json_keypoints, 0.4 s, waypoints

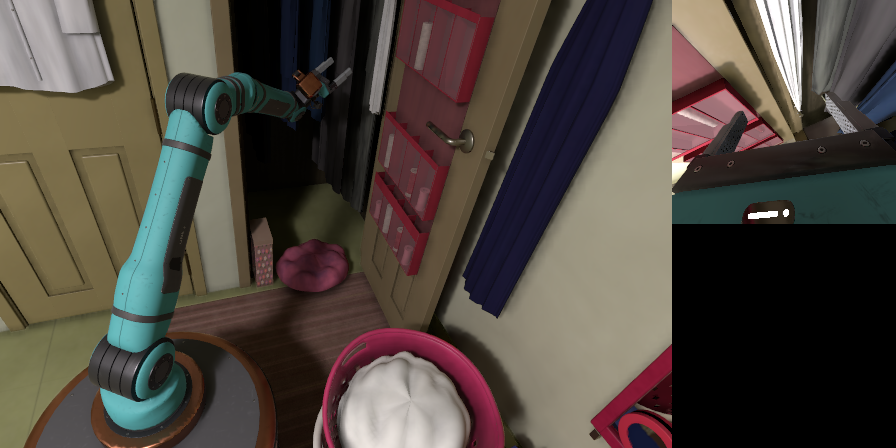R 817 -709 1031, 20 -82 54, 97 24 0, 110. Camera -526 -196 1467, 72 -30 -62, -32 -94 8
{"arm": {"points": [793.8, -611.5, 965.9, 754.2, -724.8, 1031.0, 880.5, -694.0, 1031.4]}}

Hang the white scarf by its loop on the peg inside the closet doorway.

{"done": true}
